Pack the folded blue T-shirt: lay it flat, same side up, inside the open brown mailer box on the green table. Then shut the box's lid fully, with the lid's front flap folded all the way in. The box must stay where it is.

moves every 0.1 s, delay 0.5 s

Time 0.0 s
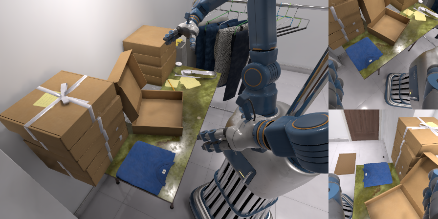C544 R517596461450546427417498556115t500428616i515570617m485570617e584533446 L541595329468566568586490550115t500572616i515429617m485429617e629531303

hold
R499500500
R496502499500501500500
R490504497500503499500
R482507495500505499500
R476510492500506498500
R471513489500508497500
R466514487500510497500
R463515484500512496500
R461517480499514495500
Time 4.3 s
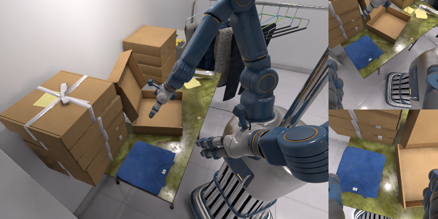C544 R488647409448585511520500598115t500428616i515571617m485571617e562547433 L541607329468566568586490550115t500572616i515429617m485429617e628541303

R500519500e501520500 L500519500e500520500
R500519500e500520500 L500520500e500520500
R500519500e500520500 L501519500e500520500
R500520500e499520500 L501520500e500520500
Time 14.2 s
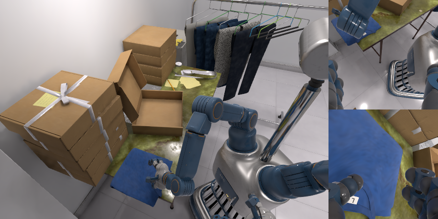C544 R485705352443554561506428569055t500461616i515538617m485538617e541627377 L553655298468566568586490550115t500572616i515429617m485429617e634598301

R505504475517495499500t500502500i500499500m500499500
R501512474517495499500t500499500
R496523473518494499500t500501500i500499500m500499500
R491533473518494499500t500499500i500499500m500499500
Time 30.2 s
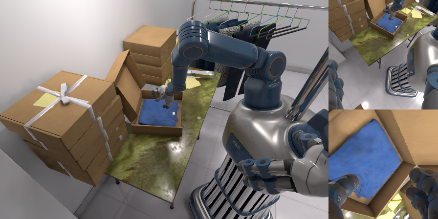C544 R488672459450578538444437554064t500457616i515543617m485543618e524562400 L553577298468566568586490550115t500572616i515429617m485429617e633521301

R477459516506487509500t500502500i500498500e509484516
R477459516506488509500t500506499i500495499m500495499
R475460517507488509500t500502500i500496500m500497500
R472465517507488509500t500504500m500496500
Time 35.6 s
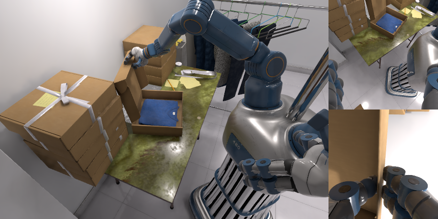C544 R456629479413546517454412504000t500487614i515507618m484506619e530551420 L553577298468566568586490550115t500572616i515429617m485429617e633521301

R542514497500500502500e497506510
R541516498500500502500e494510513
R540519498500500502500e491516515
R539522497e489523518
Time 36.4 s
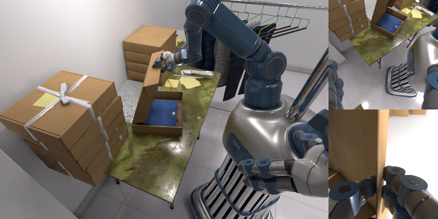C544 R492636476410540518460408503000t500487614i515507618m484506619e531551427 L553577298468566568586490550115t500572616i515429617m485429617e633521301

R532533498500500503500e503539546
R530534498e511536549
R528534498499500501500e517536547
R525536498499500501500e521536545
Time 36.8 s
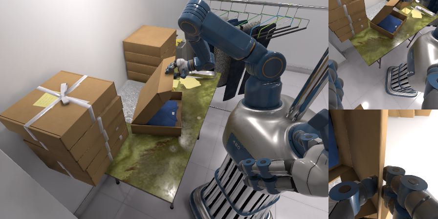C544 R511648475409537517463407503000t500487614i515506618m484506619e524566436 L553577298468566568586490550115t500572616i515429617m485429617e633521301

R523537498500500501500e525537542
R521538499500500501500t500516488m500480485e530538539
R519539499500499501500e532537534
R516540499500499502500e532539528
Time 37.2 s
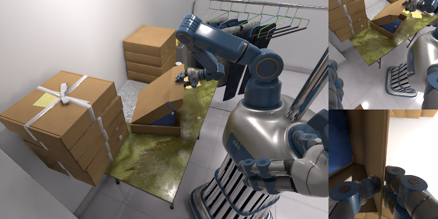C544 R523661474408534518466406503000t500487614i515506618m484506619e528583457 L553577298468566568586490550115t500572616i515429617m485429617e633521301

R514540498500500504500e534543523
R511537498500500507500e535542519
R508534499500500508500e536540514
R506530500500500507500e533535509
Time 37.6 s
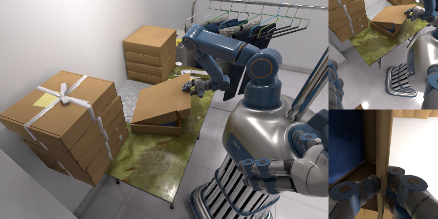C544 R533680473407531518469405502000t500487614i515506618m485506619e541600474 L553577298468566568586490550115t500572616i515429617m485429617e633521301

R505526500500500506500e528530505
R503521499500500505500e525524503
R502517499500500504500e523517503
R502513500500499503500e519513502
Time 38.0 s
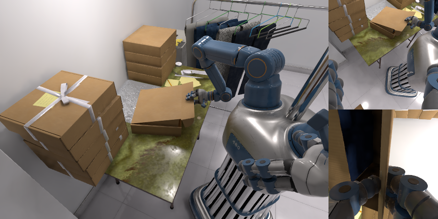C544 R538697473404521518478402502000t500487614i515506618m485506619e556619483 L553577298468566568586490550115t500572616i515429617m485429617e633521301

R501510500500499502500e513511500
R501508500500500502500e510508500
R501506500t500512492i500487491m500484489e509507500
R500503500t500504498i500495498m500494497e505503500
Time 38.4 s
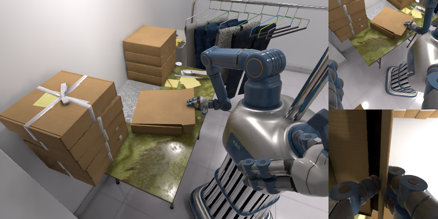C544 R539707473403513519487401501000t500487614i515506618m485506619e568630485 L553577298468566568586490550115t500572616i515429617m485429617e633521301

R500501500499500500500t500499500i500501499m500501499
Rt500499500i500503497m500504498
Rt500498499i500505498m500502496 L500500500
R500500500i500504497m500504497
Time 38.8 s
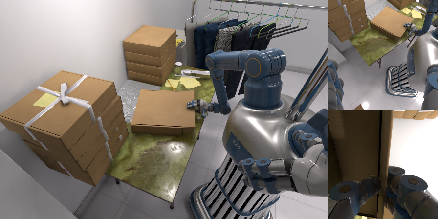C544 R540710473402509518491400500000t500487614i515506618m485506619e573634485 L553577298468566568586490550115t500572616i515429617m485429617e633521301

Rt500494500i500509499m500509499
Rt500489501i500512500m500515500
Rt500491501i500512501m500512501
Rt500494501
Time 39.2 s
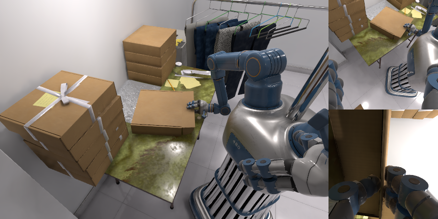C544 R539711473402509518491400501000t500486615i515508618m485508618e573634485 L553577298468566568586490550115t500572616i515429617m485429617e633520301

Rt500498501i500505501m500505501
Rt500499501i500503501
hold
hold
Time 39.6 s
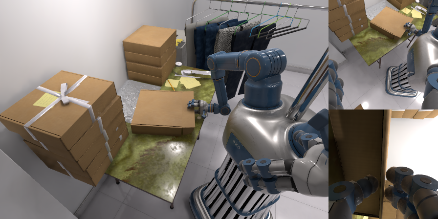C544 R539711473402509518491400501019t500477615i515518616m485519616e573634485 L553577298468566568586490550115t500572616i515429617m485429617e633520301

R508503500500499493500e506492506
R516506501499499486500e510482512
R516504500499499484500e503478511
R511501499498499483500
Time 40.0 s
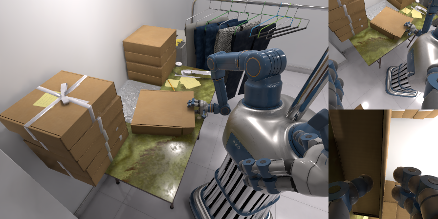C544 R539711473402509518491400501026t500475616i515523617m485524617e573634485 L553577298468566568586490550115t500572616i515429617m485429617e633520301

R507501499498499483500
R505502500498499483500
R504504500498499483500
R503505500498499483500
